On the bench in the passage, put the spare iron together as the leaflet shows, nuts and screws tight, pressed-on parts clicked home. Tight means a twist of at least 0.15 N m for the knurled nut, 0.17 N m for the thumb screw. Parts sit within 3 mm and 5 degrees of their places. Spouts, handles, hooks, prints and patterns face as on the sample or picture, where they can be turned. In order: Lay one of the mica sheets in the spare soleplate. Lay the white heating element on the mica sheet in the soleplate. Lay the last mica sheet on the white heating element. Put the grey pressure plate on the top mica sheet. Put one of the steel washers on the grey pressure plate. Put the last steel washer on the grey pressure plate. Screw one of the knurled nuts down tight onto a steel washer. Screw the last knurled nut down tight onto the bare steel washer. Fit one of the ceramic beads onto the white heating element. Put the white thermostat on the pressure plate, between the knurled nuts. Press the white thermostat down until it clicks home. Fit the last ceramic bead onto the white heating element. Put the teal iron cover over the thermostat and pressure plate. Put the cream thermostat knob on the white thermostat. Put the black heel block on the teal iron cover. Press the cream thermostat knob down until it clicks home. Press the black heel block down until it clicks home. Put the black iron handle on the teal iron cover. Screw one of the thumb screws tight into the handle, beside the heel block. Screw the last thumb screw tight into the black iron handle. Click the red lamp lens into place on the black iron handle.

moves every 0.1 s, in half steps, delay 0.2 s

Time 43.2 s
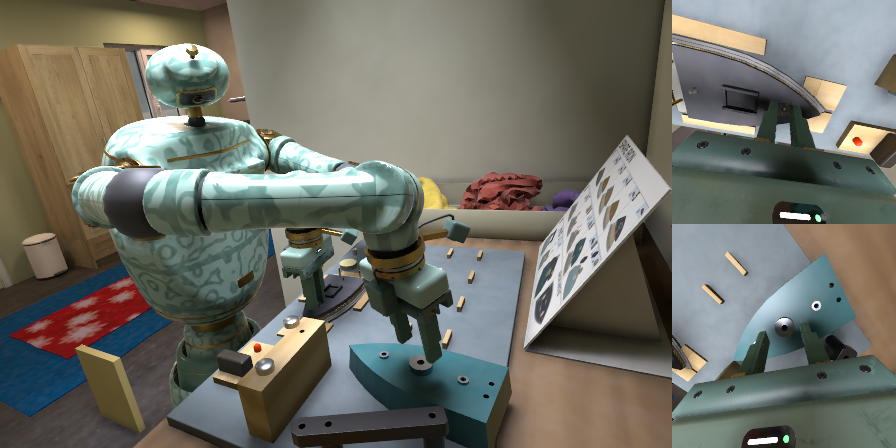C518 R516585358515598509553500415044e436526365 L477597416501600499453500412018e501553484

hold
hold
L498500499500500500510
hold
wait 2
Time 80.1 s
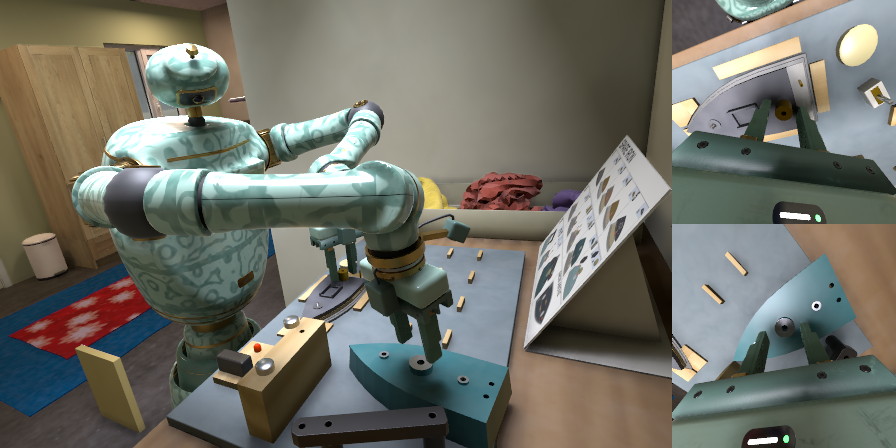C518 R516585358515598509553500415044e436526365 L491595441500600499579500561037e516520506

L499498502499388502500
L499498502499388502500
L499498502500414500500
L497498501500460500500
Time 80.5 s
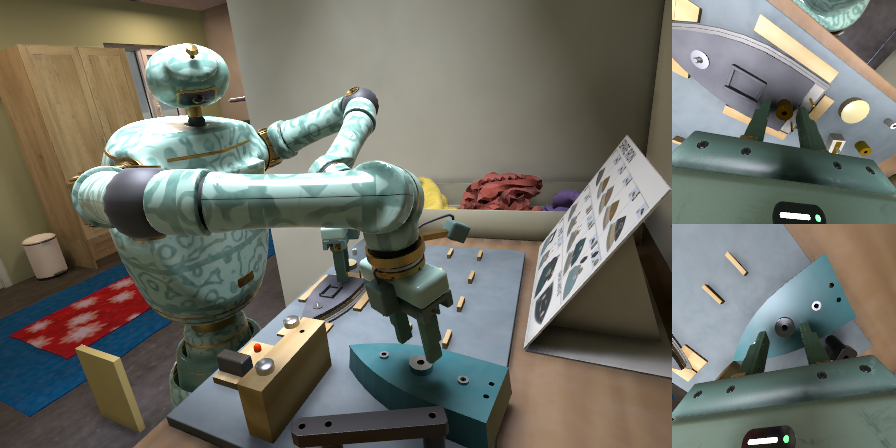C518 R516585358515598509553500415044e436526365 L491595441500600499506501600037e513511504

L500500500500490500476
hold
hold
hold
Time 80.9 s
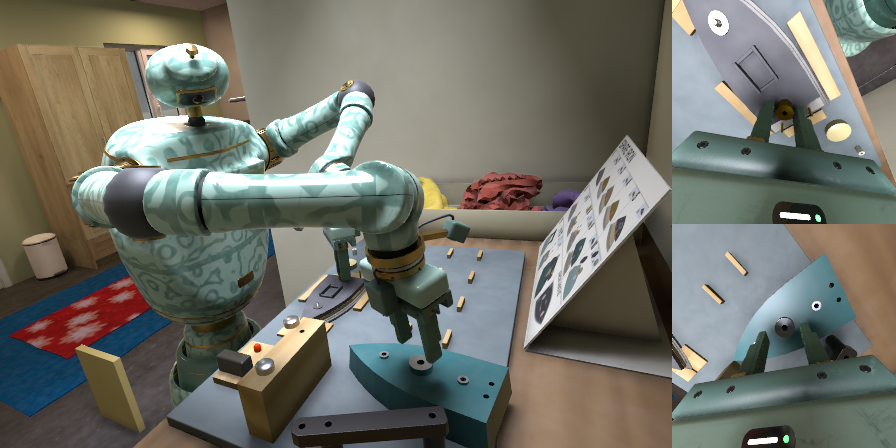C518 R516585358515598509553500415044e436526365 L491595441500600499477501597022e511507502

L498498499500528500500
L498498499500574500500
L498500499500608500500
L498500499500618500500
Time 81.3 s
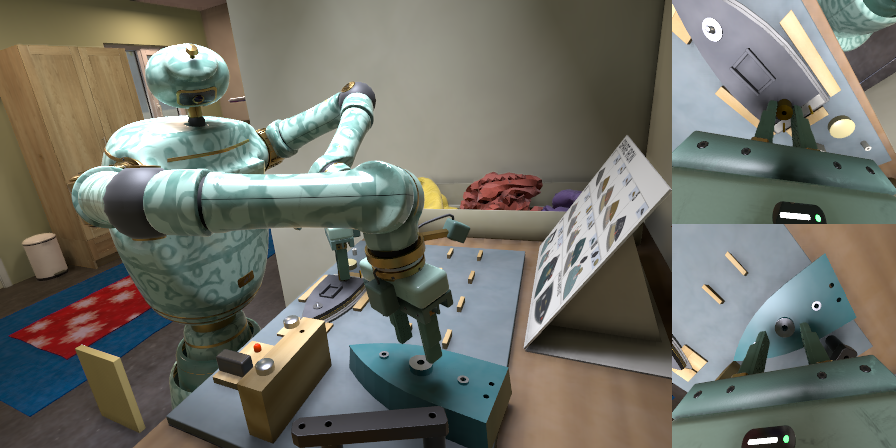C518 R516585358515598509553500415044e436526365 L491595441500600499493501600021e511508503

L497500501500616500500
L497500501500616500500
L497500501500618500500
L497500501500618500500
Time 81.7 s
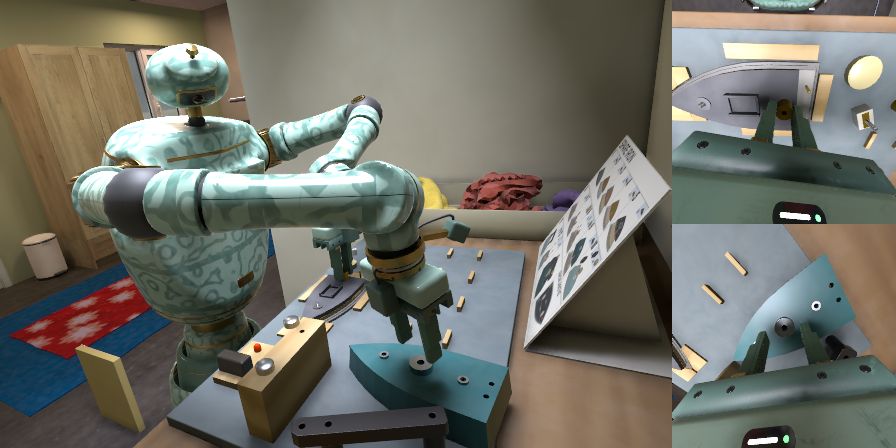C518 R516585357515598509553500415044e436526365 L491595441500600499572501569021e515516505

L497500501500618500500
L497500501500616500500
L497500501500616500500e505546504
L499500502500618500500
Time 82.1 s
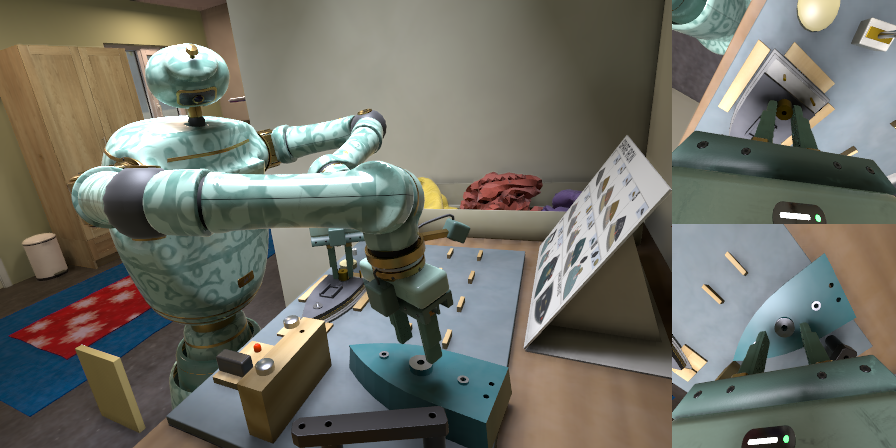C518 R516585357515598509553500415044e436526365 L490595441500600499599500487021e517525507

L499500502500618500500
L499500502500616500500
L499500502500616500500
L499500502500618500500
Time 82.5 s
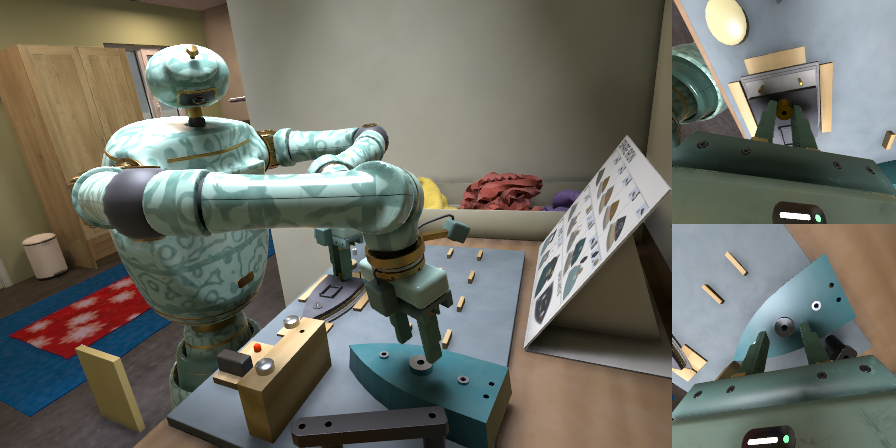C518 R516585358515598509553500415044e436526365 L490595441500600500552500415021e518534508

L499500502500618500500
L499500502500616500500e495544502
L499500502500616500500
L500500500500618500500
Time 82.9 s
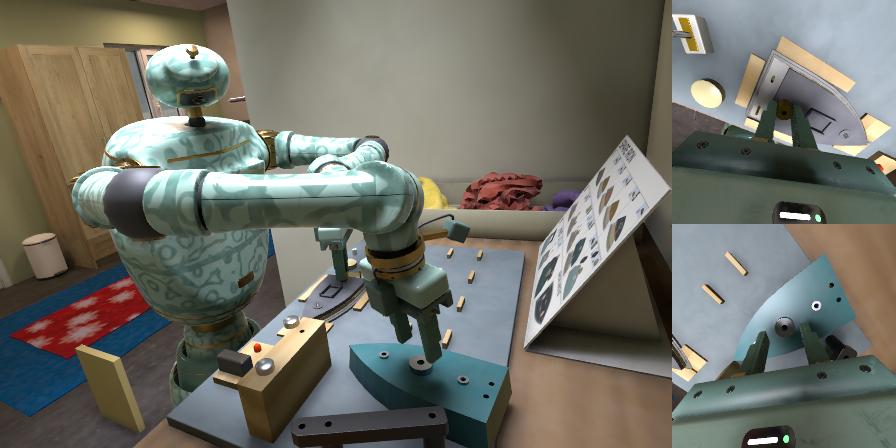C518 R516585358515598509553500415044e436526365 L490595441500600500467500406021e518542508

L500500500500618500500
L498500499500618500500
L498502499500618500500e486544497
L498502499500618500500
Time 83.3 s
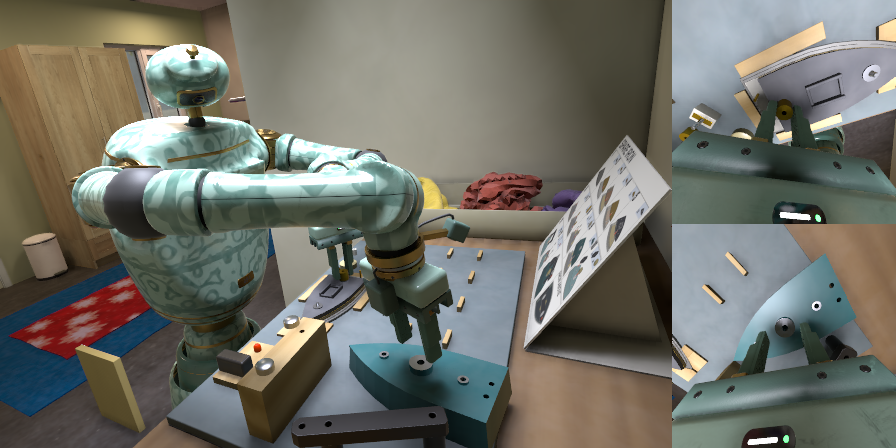C518 R516585358515598509553500415044e436526365 L491595441501600499406500467021e516550508

L498502499500618500500
L498502499500616500500e481542493
L496502499500590500500
L496502499500542500500
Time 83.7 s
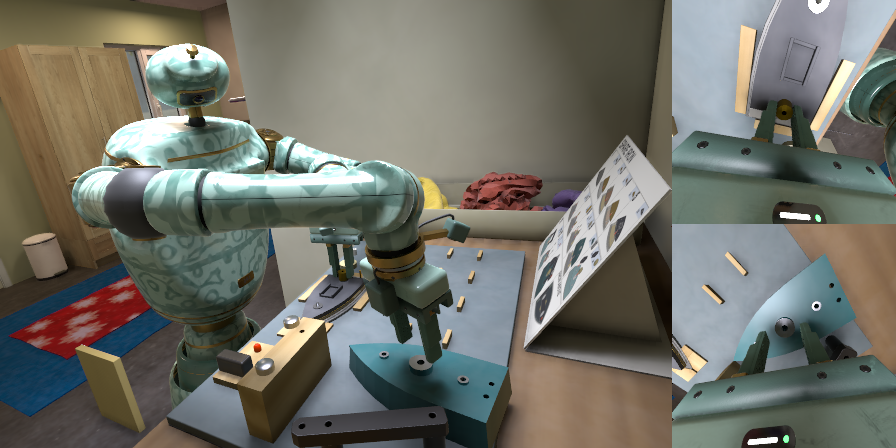C518 R516585358515598509553500415044e436526365 L491595441501600499415501552021e513559508

L496502499500512500500
hold
hold
L496500499500536500500
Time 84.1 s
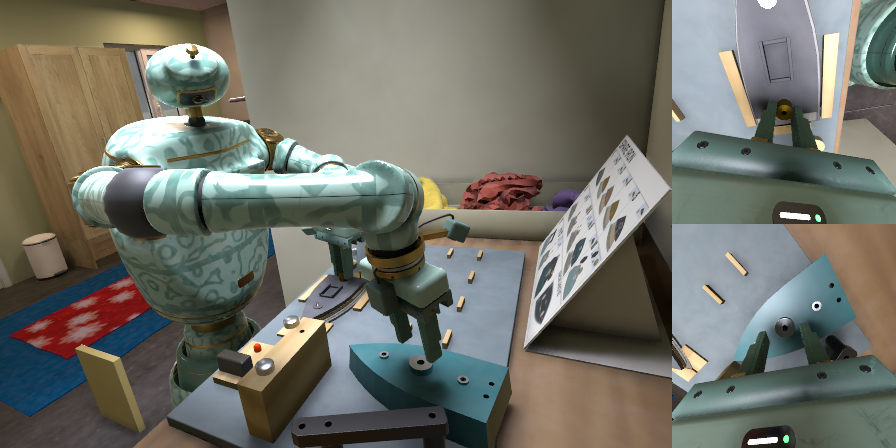C518 R516585358515598509553500415044e436526365 L491595441501600499435501576021e511563507

L496500499500568500500
L496500499500552500500
L496500499500518500515
hold
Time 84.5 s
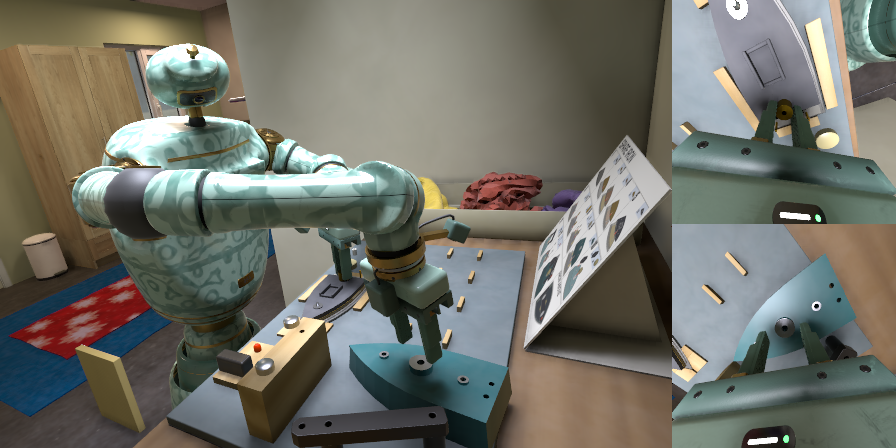C518 R516585358515598509553500415044e436526365 L491595441501600499460501592021e510565507

hold
hold
L497500501500492500500
L497500501500452500500
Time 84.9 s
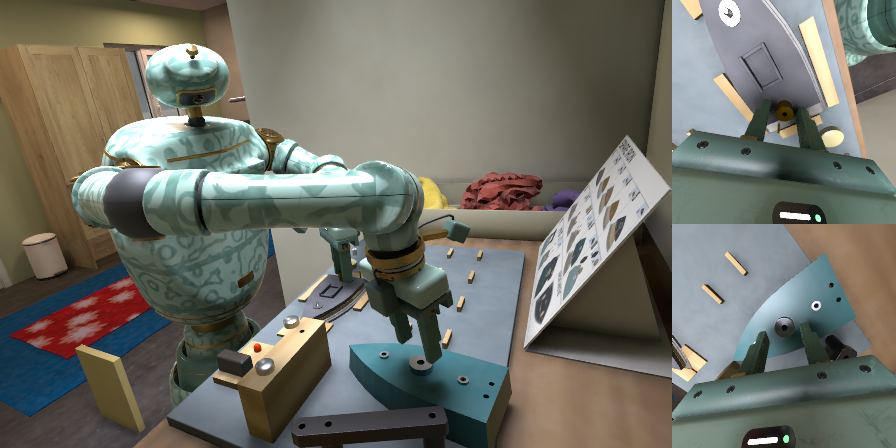C518 R516585357515598509553500415044e436526365 L491595441501600499464501593036e510566507

L499498502500410500500e513476505
L499498502500392500500
L499498502500388500500
L499498502498388499500
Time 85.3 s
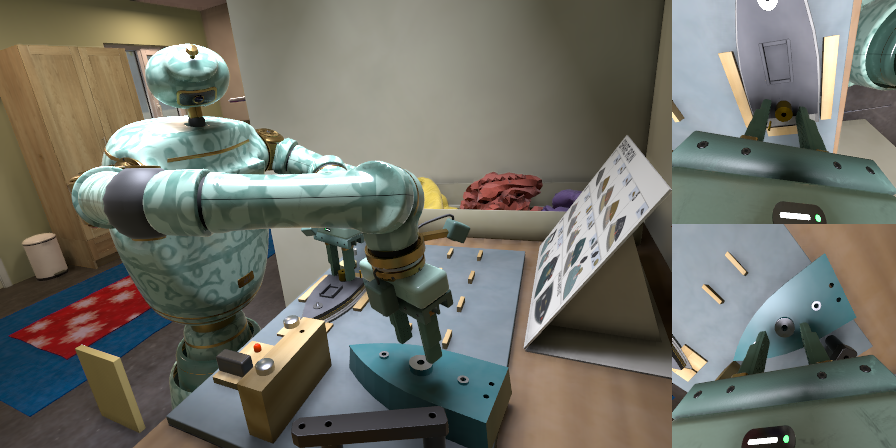C518 R516585358515598509553500415044e436526365 L491595441501600499434501575036e511563507

L497498501498390499500e511468504
L498498499500390500500
L498498499500388500500
L500498500500388500500
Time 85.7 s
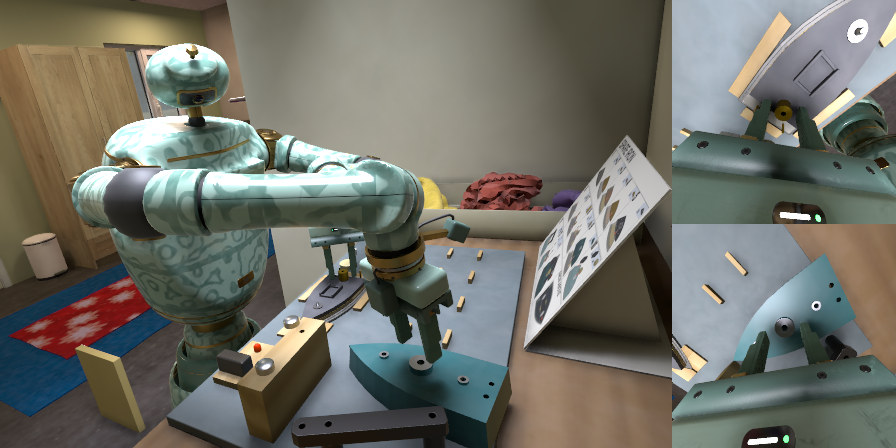C518 R516585358515598509553500415044e436526365 L490595441501600499401501489036e515555508

L499498502500388500500e508468503
L497498501498388499500
L498498499498390499500
L500498500500390500500
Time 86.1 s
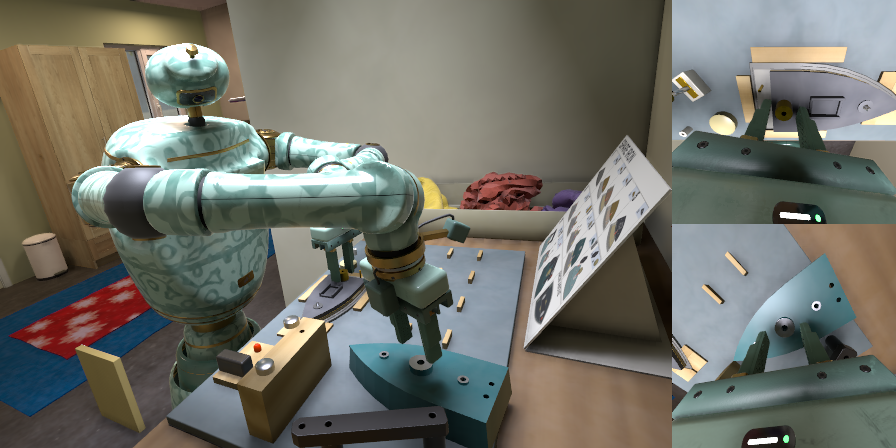C518 R516585358515598509553500415044e436526365 L490595441501600500443500418036e517547508

L500498500499388502500
L500498500500388500500
L500498500500390500500
L498498499500390500500e501472498
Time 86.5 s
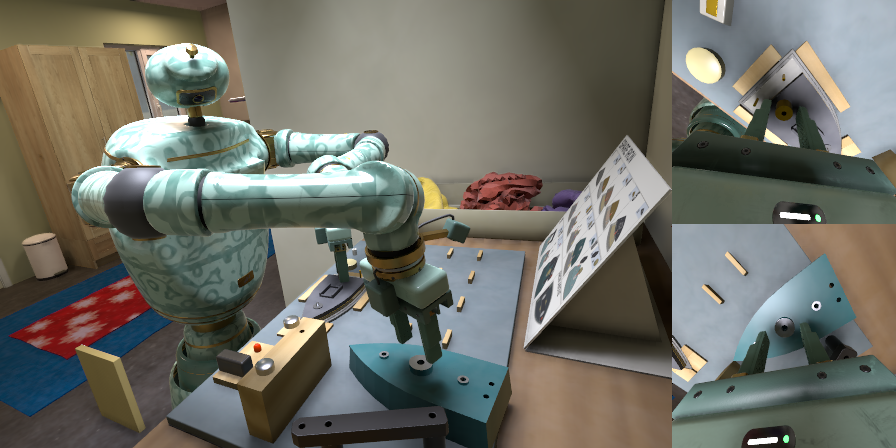C518 R516585358515598509553500415044e436526365 L490595441500600499523499403036e518538508

L498498499500388500500
L500498500500388500500
L500498500500388500500
L499500502498390499500
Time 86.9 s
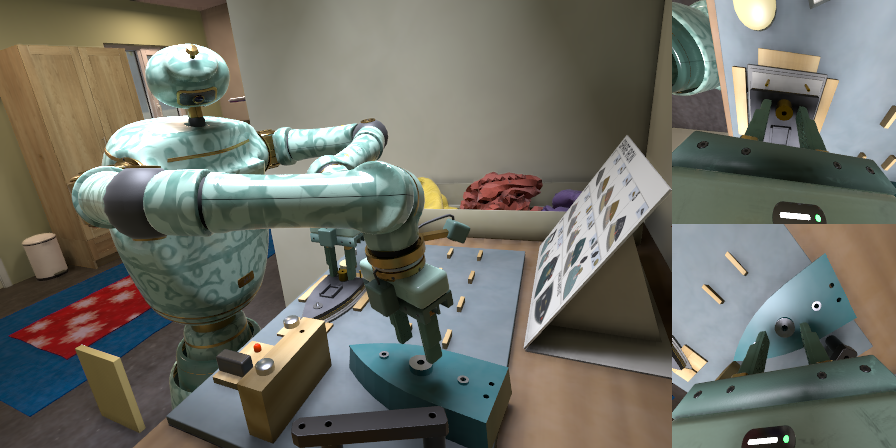C518 R516585358515598509553500415044e436526365 L490595441500600500583499444036e518531507

L499498502498390499500
L499498502499390502500
L500498500499390502500
L500498500500388500500
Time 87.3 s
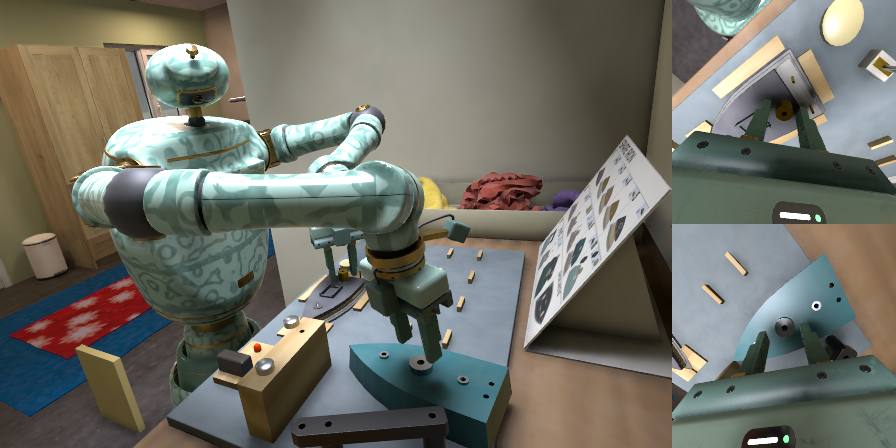C518 R516585358515598509553500415044e436526365 L491595441501600499594500535036e517523506

L500498500500388500500
L499498502500388500500
L499498502498396499500
L499498502498436499500
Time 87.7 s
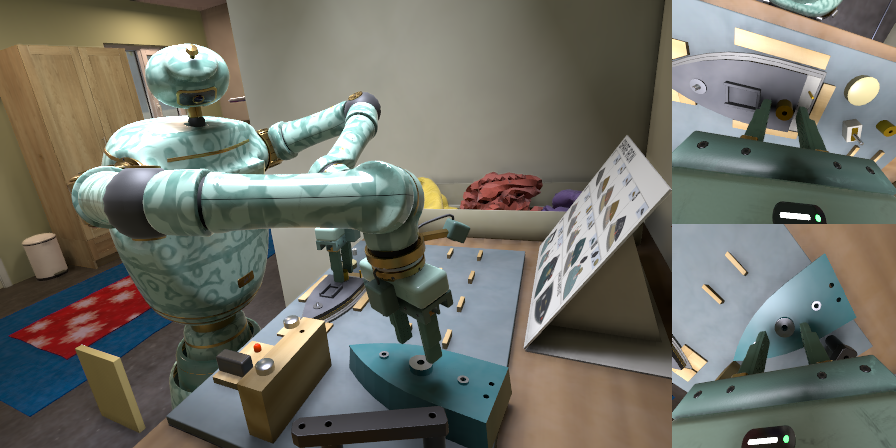C518 R516585358515598509553500415044e436526365 L491595441500600499535501594036e514514504

L499498502500478500477
hold
hold
hold
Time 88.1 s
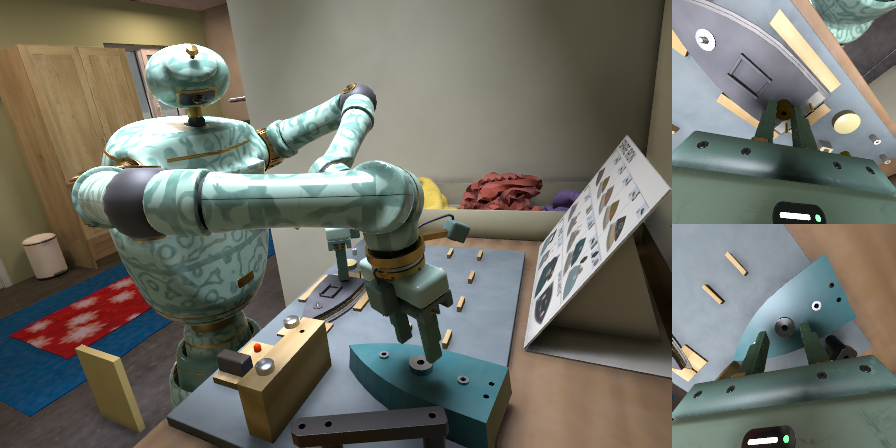C518 R516585358515598509553500415044e436526365 L491595441501600499496501600021e512509503

L498498499500510500500
L498498499500550500500
L498500499500594500490
L498500499500614500500
L498500499500616500500
